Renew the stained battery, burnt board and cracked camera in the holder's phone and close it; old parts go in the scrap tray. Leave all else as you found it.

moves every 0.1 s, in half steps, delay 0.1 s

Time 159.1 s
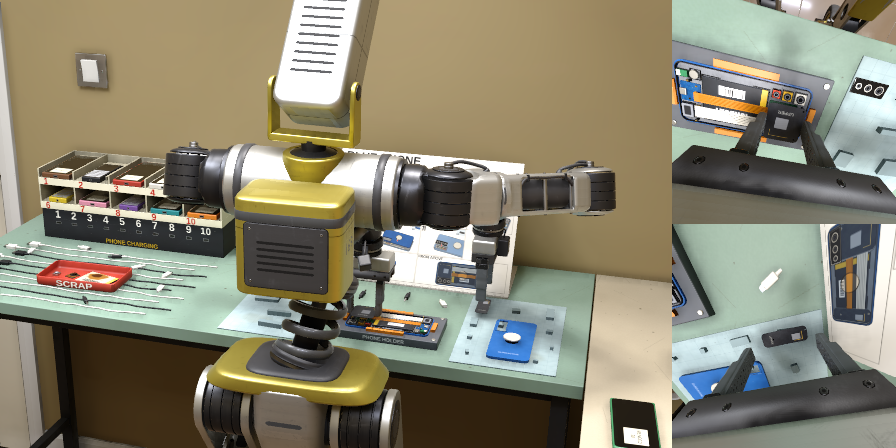C519 R581703719500600500528500596085e615627659 L518707700500600500404500528048e450644724

hold
L500502500500500500506
hold
L500500500
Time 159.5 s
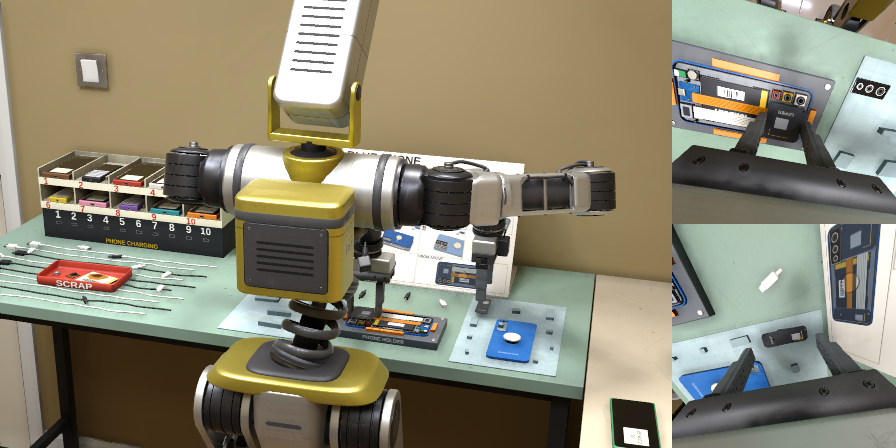C519 R581703719500600500528500596085e615627659 L518707700500600500404500528054e450644724

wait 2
L500494500
L500490500
L500490500
hold
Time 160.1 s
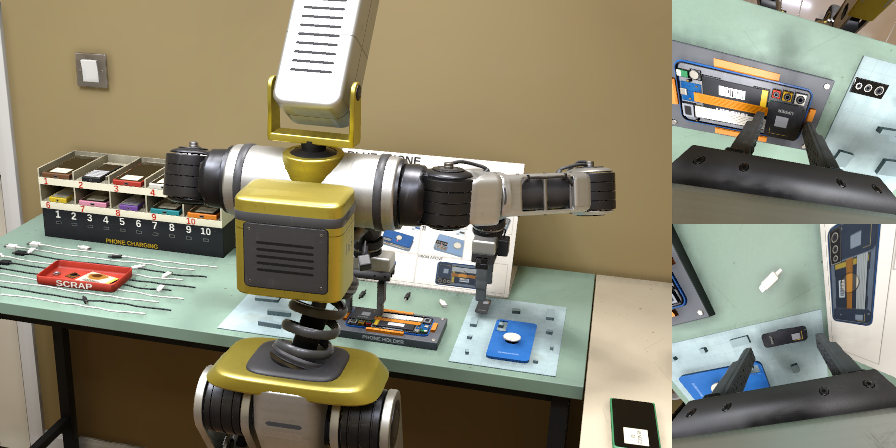C519 R581703719500600500528500596085e615627659 L518706700500600500404500528054e450643724

hold
L500500500500500500460
L500500500500500500460
L500500500500500500460
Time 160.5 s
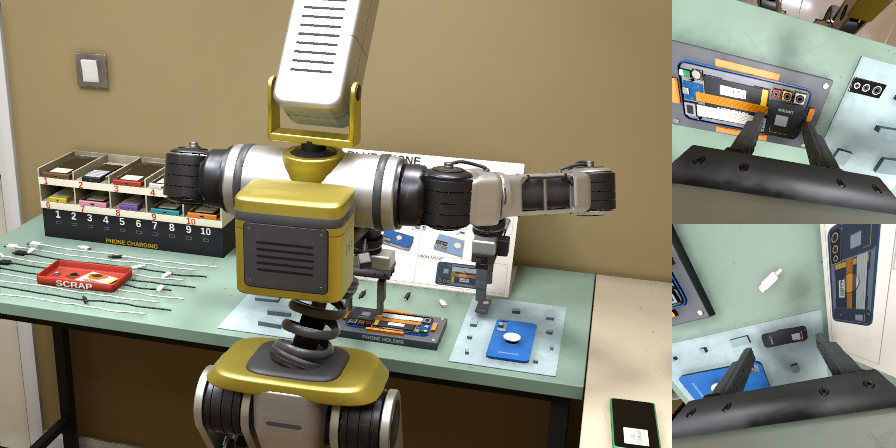C519 R581703719500600500528500596085e615627659 L518706700500600500404500528014e450643724

L500500502500500500486
L500502502
L500508500
L500514498
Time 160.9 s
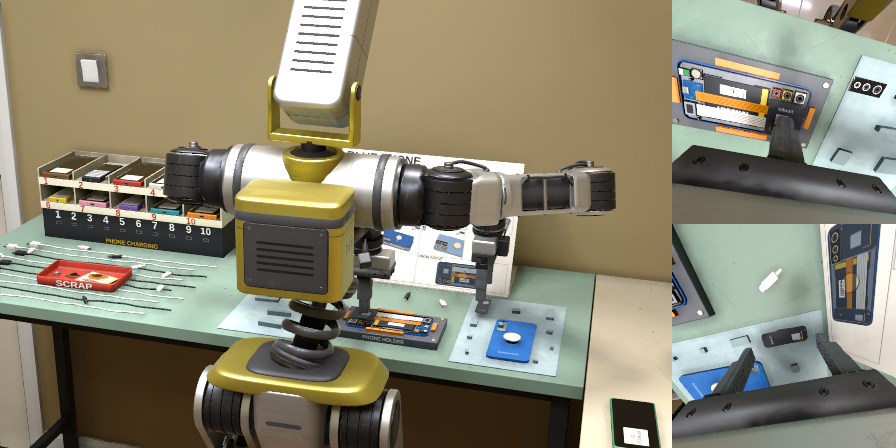C519 R581703719500600500528500596085e615627659 L518706700500600500404500528000e450643724

L500516500
L500518500
L500520500
L500524500
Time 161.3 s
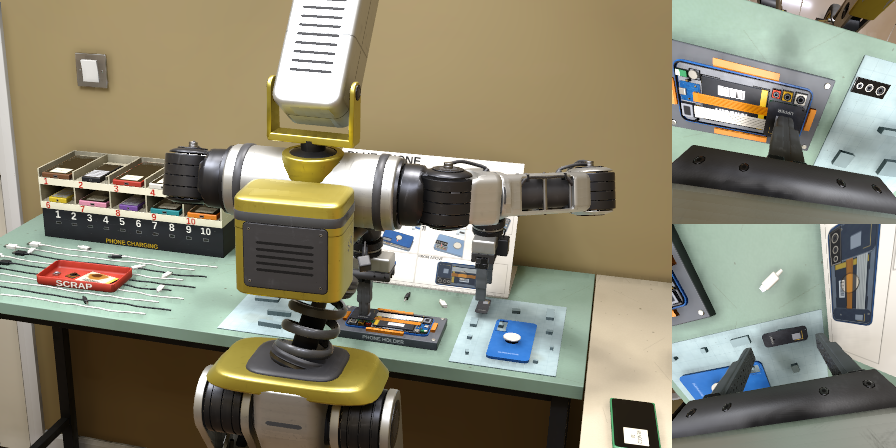C519 R581702719500600500528500596085e615627659 L518707700501600500404500528000e450644724

hold
hold
R502514502 L500504500
R502528502 L498486498500500500540
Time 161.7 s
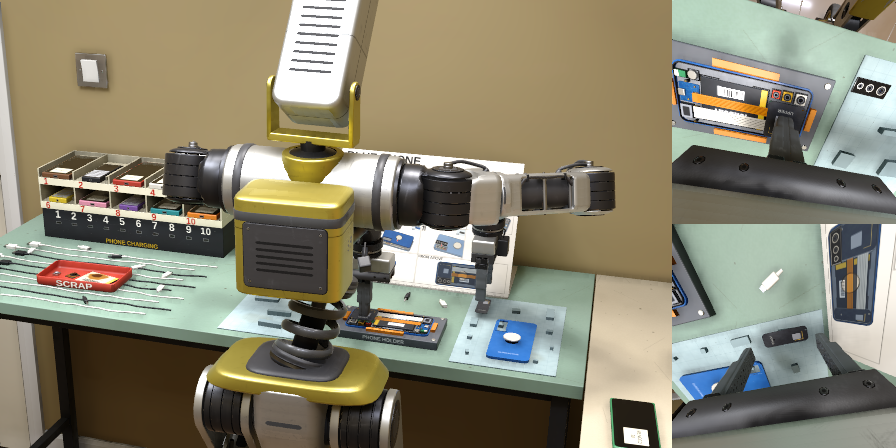C519 R581703719500600500528500596085e615628659 L518707700500600500404500528000e450644724

R500534500 L483470495500500500540
R500530500 L464462490500500500540
R500522500 L436478481500500500520
R500514500 L410496473
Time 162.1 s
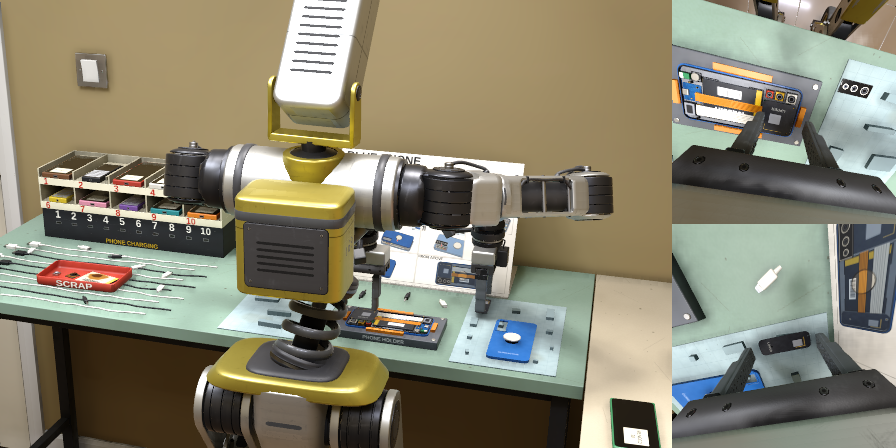C519 R581710719500600499528500596085e614631660 L512701698500600500404500528060e443641726

R500508500e498496502 L402508470e414510495
R500506500 L410514471
L431512477
L455508485
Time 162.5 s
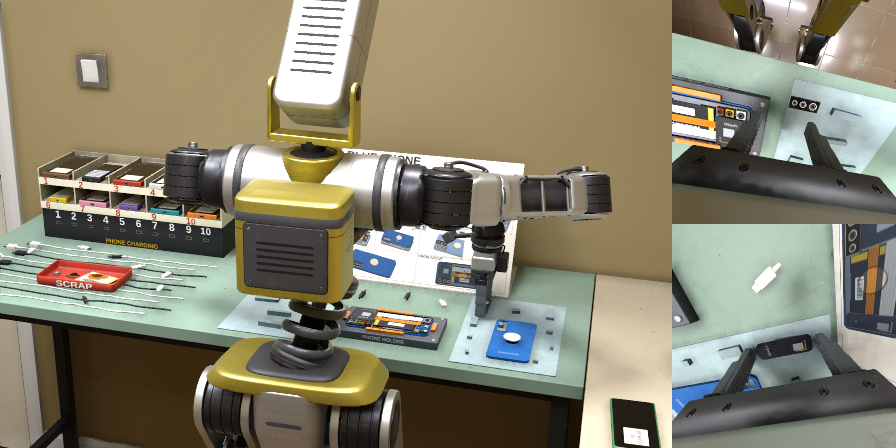C519 R581712719500600500528500596085e613630660 L492703692500600500404500528060e426642724

L478504492
L493502497
hold
R500500500500500500485
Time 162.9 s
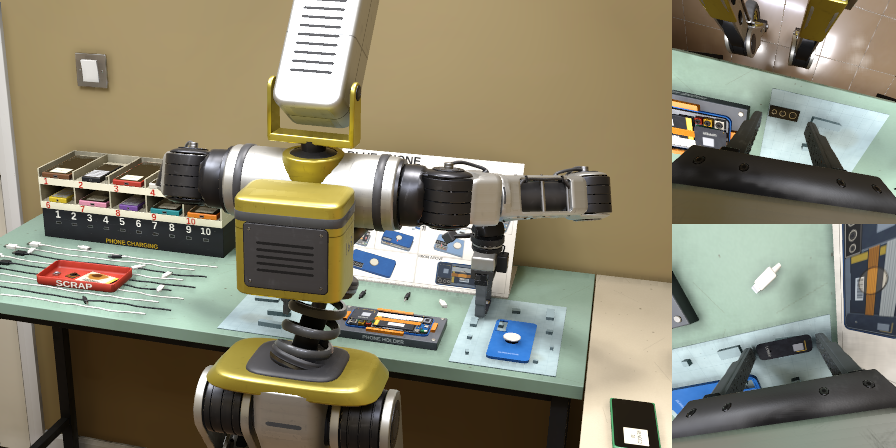C519 R581712719500600500528500596085e613630660 L487704690500600500404500528060e423643723

hold
hold
hold
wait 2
R498480498
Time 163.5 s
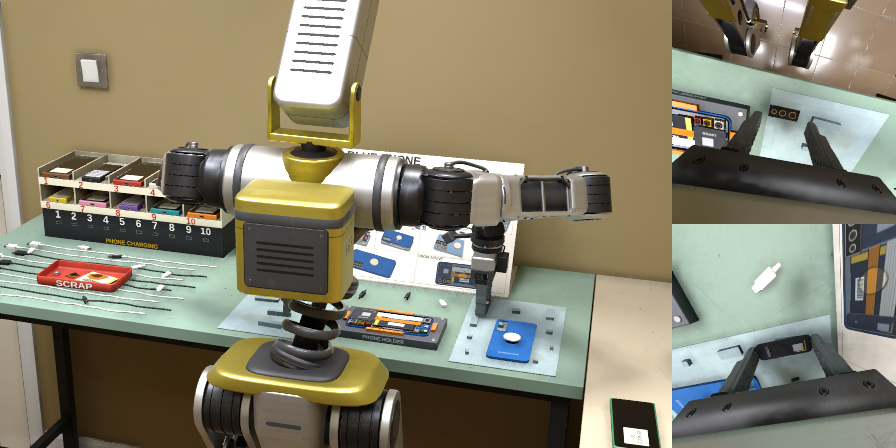C519 R581712719500600500528500596074e613630660 L487704691500600500404500528060e424643723

R492460491
R471450475
R452452456
R437464442500500500500
